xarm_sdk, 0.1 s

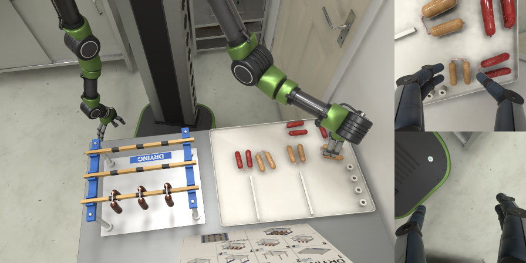R 146 -272 483, 14 -10 -99, 81 -57 17, 126, tips 0 -75 146, 12 74 147, -12 74 147. L 291 711 853, 0 0 -100, -99 17 0, 60, tips 0 39 145, 12 -38 147, -12 -38 147. Base. Camera 845 383 1820, -48 -13 -87, -16 98 -6
right.set_servo_cartesian([145.8, -271.8, 482.8, 170.2, -0.1, 54.9])
right.set_gripper_position(850)
right.move_thumb(0.0, -74.9, 145.6)
right.move_index(11.5, 73.7, 146.7)
right.move_middle(-11.5, 73.7, 146.7)
left.set_servo_cartesian([290.8, 711.1, 852.9, 179.8, -0.2, -99.8])
left.set_gripper_position(404)
left.move_thumb(0.0, 39.0, 145.3)
left.move_index(11.5, -38.3, 147.0)
left.move_middle(-11.5, -37.9, 146.8)
base.move(0.0, 0.0, 0.0)

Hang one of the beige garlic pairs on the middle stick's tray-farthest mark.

right.set_servo_cartesian([145.8, -271.7, 482.8, 170.2, -0.1, 54.9])
right.move_thumb(0.0, -74.8, 145.6)
right.move_index(11.5, 73.6, 146.8)
right.move_middle(-11.5, 73.6, 146.8)
left.set_servo_cartesian([292.7, 712.1, 841.8, 179.8, -0.2, -99.8])
left.move_thumb(0.0, 38.6, 145.3)
left.move_index(11.5, -38.9, 147.0)
left.move_middle(-11.5, -38.4, 146.8)
base.move(0.0, 0.1, 0.0)
